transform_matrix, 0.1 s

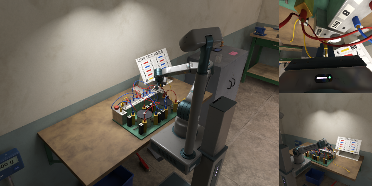R 530 -281 165, 32 -54 -78, 85 53 -2, 12. Base. Camera -557 998 1094, 62 -59 -52, -68 -73 1
matrix: -0.420 0.850 0.319 0.530 0.655 0.527 -0.542 -0.281 -0.628 -0.019 -0.778 0.165; gripper: 0.012
base: 0.000 0.000 0.000

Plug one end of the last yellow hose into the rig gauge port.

matrix: -0.420 0.850 0.318 0.530 0.656 0.526 -0.541 -0.281 -0.627 -0.019 -0.778 0.163; gripper: 0.000
